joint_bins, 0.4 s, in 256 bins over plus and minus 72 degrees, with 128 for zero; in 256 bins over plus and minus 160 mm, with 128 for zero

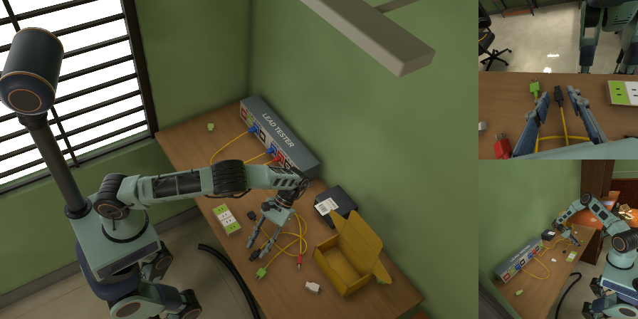R joints 40 64 35 82 -49 89 -6, 394 -236 41, -64 -19 -74, -30 96 1, 44. Torso joints 360. Base. Camera -63 -806 1378, 35 54 -76, 85 -53 1

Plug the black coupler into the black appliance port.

128 130 127 128 128 126 129 81 128 128 128 128
